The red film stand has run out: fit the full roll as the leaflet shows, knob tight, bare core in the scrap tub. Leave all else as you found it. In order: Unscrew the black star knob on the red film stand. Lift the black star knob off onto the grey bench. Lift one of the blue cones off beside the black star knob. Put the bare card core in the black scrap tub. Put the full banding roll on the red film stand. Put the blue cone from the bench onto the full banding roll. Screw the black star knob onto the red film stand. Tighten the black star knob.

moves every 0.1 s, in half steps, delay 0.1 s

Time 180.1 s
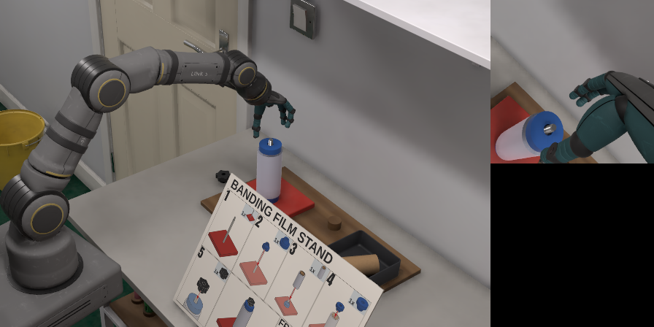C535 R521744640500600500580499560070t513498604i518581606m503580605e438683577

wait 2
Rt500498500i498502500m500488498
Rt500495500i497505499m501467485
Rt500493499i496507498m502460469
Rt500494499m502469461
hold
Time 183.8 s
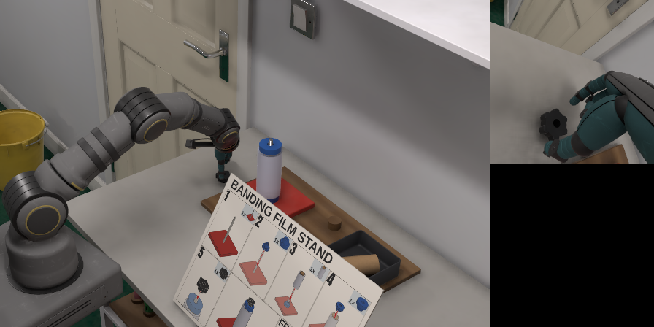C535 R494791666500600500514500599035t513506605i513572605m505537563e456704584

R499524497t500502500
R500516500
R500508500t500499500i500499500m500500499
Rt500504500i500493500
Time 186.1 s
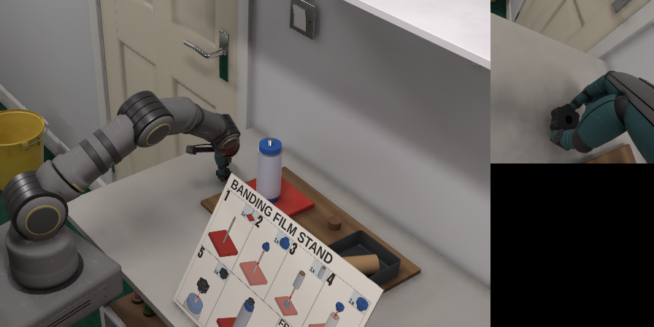C535 R494793666500600500513500599016t513518604i513558605m505537556e457705584

R525368475500486500500
R532362468500482500500t500512498i501488497m500501498
R536362464500480500500t501514497i502486496
R539364460500480500500t501516496i502484495
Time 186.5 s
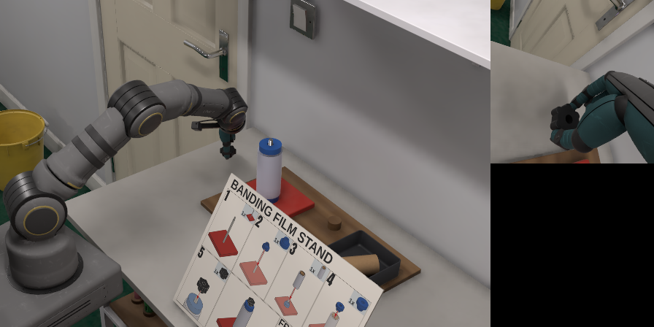C535 R497772663500600500507500600016t513519604i513558605m505537554e453697579

R547372454500478500500t501518496i503482495
R557386441499478502500t502520495i503480494
R573414427499478502500t502521494
R583450415499478502500
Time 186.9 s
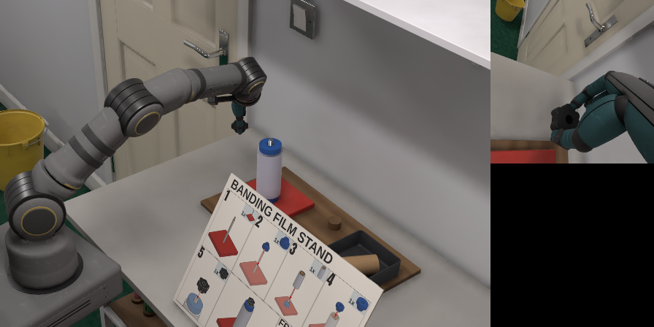C535 R504751655501600500494500600016t513519604i513558605m505538553e454694575

R582480417500482500500i502480493
R569498430500486500500
R545504453500492500500
R525504475t501514497i502485496
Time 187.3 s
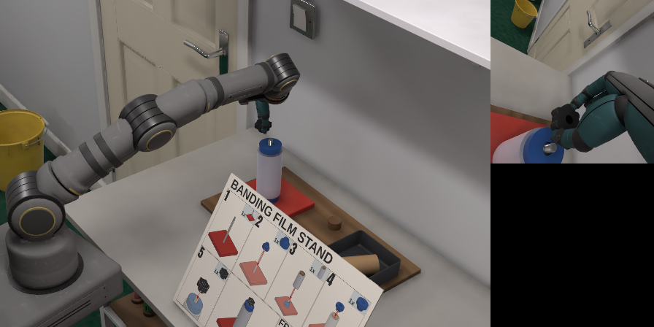C535 R518745643500600500484500599016t513519604i513558605m505538553e460702574

Rt501509498i502491498
Rt500509498
hold
hold
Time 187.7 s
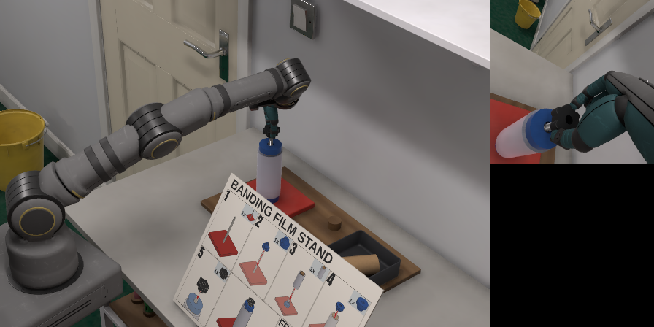C535 R521745639500600500482500598017t513518604i513558605m505538553e462706574

hold
hold
R499498502
hold
hold
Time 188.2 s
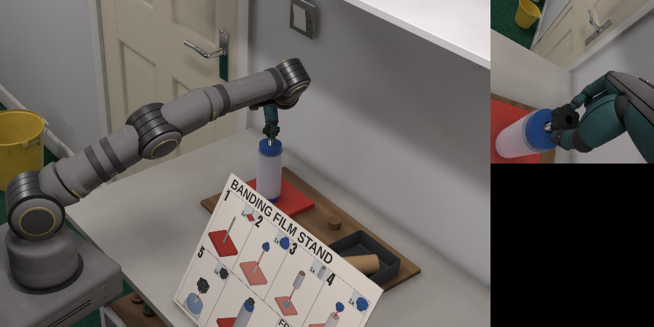C535 R521745640500600500482500598017t512518604i513558605m505538553e462706574

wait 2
R499504497
R499508497
R499514497
R499516497
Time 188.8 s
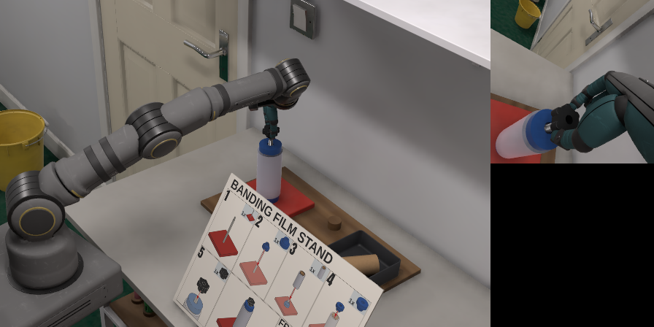C535 R521746640500600500482500598017t512518604i513558605m505538553e462706574

R498520499
R500518500500504500500
R502512501500528500500
R502506501500556500500
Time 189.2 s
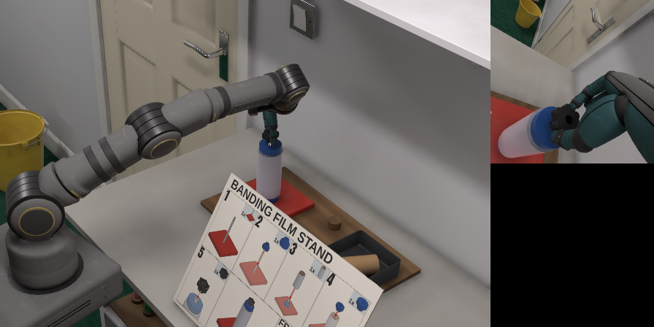C535 R520749639500600500482500598017t512518604i513558605m505538553e462705573

R500500500500594500500t502511498i501490498
R498502499500620500500t503512498
R498504499500638500500t504514497i501488497
R499504497500644500500t504516497i501486496
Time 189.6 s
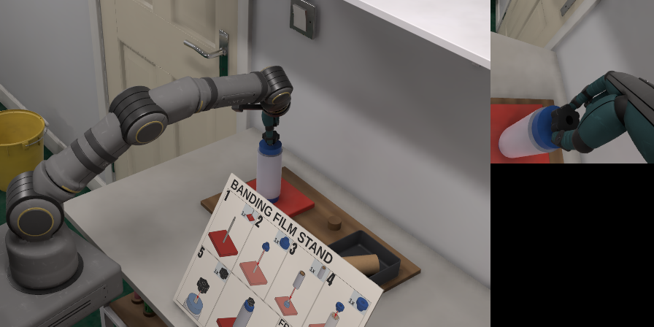C535 R521750640500600499525501597017t511518604i513558605m505538553e454692569

R500502500500644500500t504517496i502483495
R500502500500644500500t504518496i503480494
R502500501499646497500t503519495i503478493
R503500499498646496500
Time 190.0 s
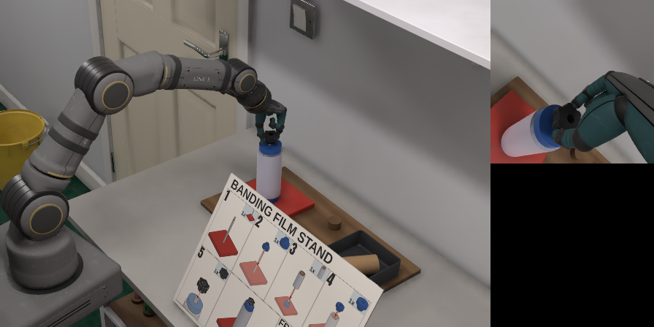C535 R521750639498600500587502549015t512520604i513559606m505538553e438684580

R503500499498648496500
R503498499497644498500
R501500498497626498500
R500500500497604498500
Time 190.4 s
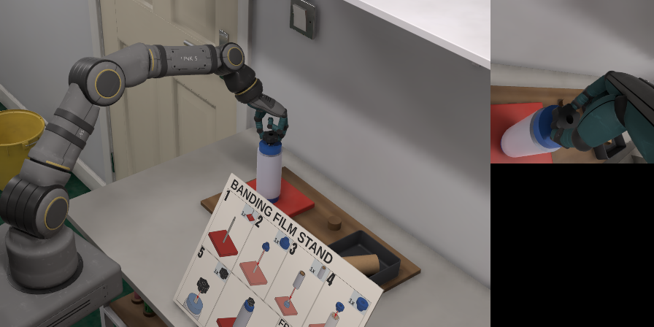C535 R521750639499600501595502469016t513519605i512558605m505538553e434693596

R497500501497568498500
hold
hold
R496500500499504502500
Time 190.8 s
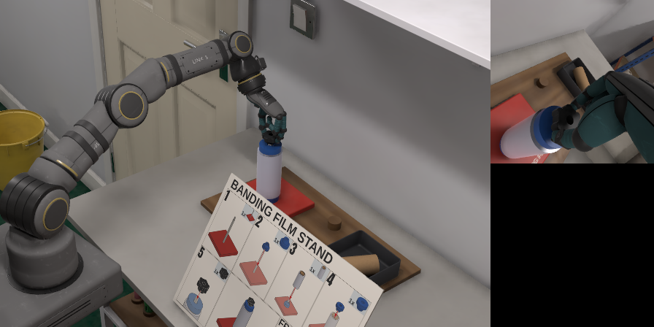C535 R521750639500600500570500429016t512519605i512557605m505538553e444710602

hold
hold
R497500501
hold
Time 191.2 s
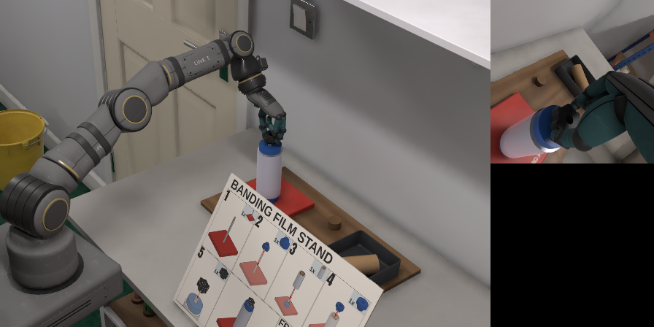C535 R521750639500600500569500428016t513519605i512558605m505538553e445712602

hold
hold
R502500492t501513497i502487497
R508500486500494500500t500502500i500498500
R520500487500472500500t500499500i500501500
